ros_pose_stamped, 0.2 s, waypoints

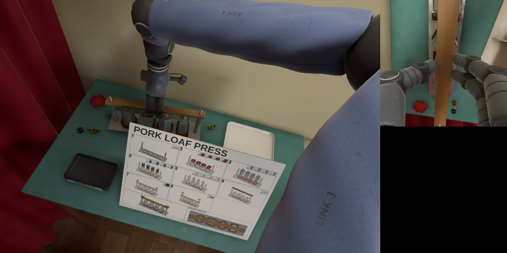R 772 -83 961, 0 0 -100, -100 -7 0, 22, tips 0 -22 176, 15 23 178, -15 22 178. Base. Camera 284 -190 1608, 56 -2 -83, 16 -98 13
pose: {position: {x: 0.7725, y: -0.0829, z: 0.9612}, orientation: {x: -0.731, y: 0.682, z: 0.001, w: 0.002}}
gripper: {position: 0.0220}
thumb: {thumb_x: 0.0000, thumb_y: -0.0220, thumb_z: 0.1758}
index: {index_x: 0.0152, index_y: 0.0226, index_z: 0.1776}
middle: {middle_x: -0.0152, middle_y: 0.0224, middle_z: 0.1780}
base: {forward: 0.0000, left: 0.0000, turn_left: 0.000}

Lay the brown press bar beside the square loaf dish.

pose: {position: {x: 0.7731, y: -0.0827, z: 0.9697}, orientation: {x: -0.731, y: 0.683, z: 0.001, w: 0.002}}
gripper: {position: 0.0071}
thumb: {thumb_x: 0.0000, thumb_y: -0.0011, thumb_z: 0.1667}
index: {index_x: 0.0152, index_y: 0.0058, index_z: 0.1718}
middle: {middle_x: -0.0152, middle_y: 0.0036, middle_z: 0.1712}
